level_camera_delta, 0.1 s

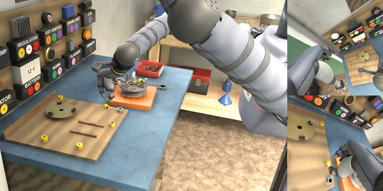R -104 509 947, 2 100 2, -63 0 78, 16, tips 15 25 124, 16 69 125, 6 43 74, -10 40 66, -22 39 59. L -118 126 789, 0 100 0, 100 0 -8, 96, tips 15 12 123, 21 -106 124, 4 -106 125, -13 -107 122, -28 -104 102. Base. Camera 570, 3 46 89, 100 -6 0

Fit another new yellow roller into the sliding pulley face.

R499508501498507503501t500500500i500500500m500500499r500500500l500501499 L500500500 B500500500
